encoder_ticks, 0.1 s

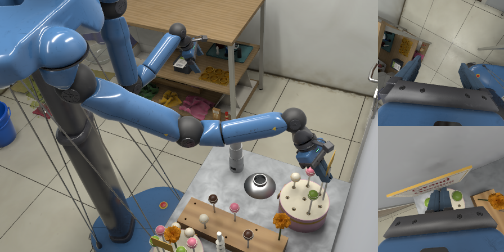R joints -5 46 54 -24 -72 -138, 789 -243 257, 48 -34 -81, -58 -81 0, 5. L joints 53 -8 121 6 -91 121, 323 500 162, 30 23 -93, -8 -96 -26, 94. Torso joints 803. Base. Camera 537 -994 1290, -14 68 -72, 99 9 -11
1995,2566,2667,1780,1223,478,5,2651,1952,3423,2115,1014,3425,94,803,0,0,2048

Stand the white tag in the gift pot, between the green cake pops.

1993,2568,2648,1778,1239,488,6,2650,1952,3424,2115,1014,3426,94,803,0,0,2048
